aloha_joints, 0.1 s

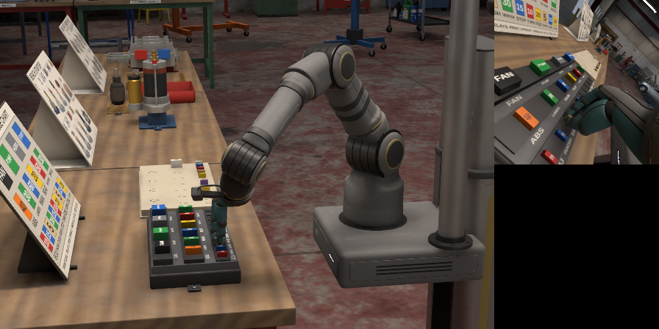R joints -37 32 9 89 -36 88 146, 418 202 44, 10 -5 -99, 5 -100 5, 0, tips 12 32 103, 20 45 105, 4 44 105. Torso joints 444. Base. Camera 534 1672 628, -11 -95 -29, -99 12 -1
[-0.648, 0.553, 0.166, 1.550, -0.631, 1.537, 2.546, 0.00, 0.012, 0.032, 0.103, 0.020, 0.045, 0.105, 0.004, 0.044, 0.105, 0.444, 0.000, 0.000, 0.000]

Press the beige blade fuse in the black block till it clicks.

[-0.649, 0.564, 0.165, 1.550, -0.632, 1.529, 2.550, 0.00, 0.013, 0.047, 0.098, 0.018, 0.038, 0.102, 0.004, 0.036, 0.101, 0.444, 0.000, 0.000, -0.001]
